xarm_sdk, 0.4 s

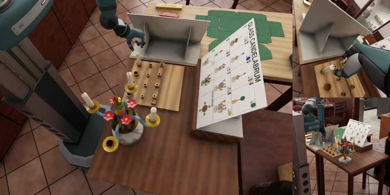R 404 281 163, 0 0 -100, 80 61 0, 22, tips 15 21 124, 15 72 126, 6 44 74. Base. Camera 624 -380 799, -15 50 -86, 98 21 -5
arm.set_servo_cartesian([403.5, 280.6, 162.7, -179.9, 0.1, 127.3])
arm.set_gripper_position(194)
arm.move_thumb(14.8, 21.1, 124.2)
arm.move_index(15.2, 72.4, 125.7)
arm.move_middle(6.2, 43.7, 73.9)
base.move(0.0, 0.0, 0.0)

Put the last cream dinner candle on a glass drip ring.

arm.set_servo_cartesian([402.3, 283.3, 157.7, -179.8, 0.1, 127.4])
arm.set_gripper_position(190)
arm.move_thumb(14.9, 21.0, 124.2)
arm.move_index(15.1, 72.2, 125.7)
arm.move_middle(6.1, 43.0, 74.3)
base.move(-0.1, 0.0, 0.0)
